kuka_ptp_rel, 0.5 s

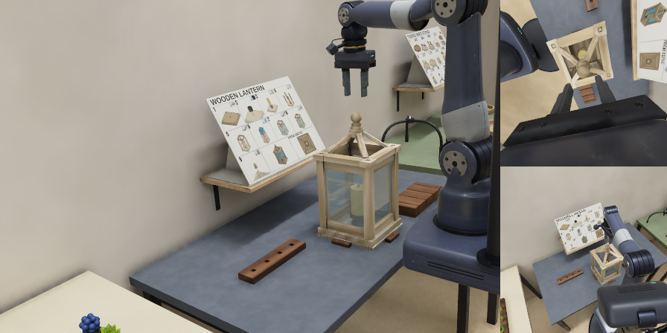R joints 15 12 76 0 92 75, 429 -102 1174, 0 0 -100, 100 0 0, 45. Torso joints 494. Base. Camera -339 1213 1462, 65 -70 -31, -75 -66 -9

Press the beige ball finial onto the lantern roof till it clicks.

END
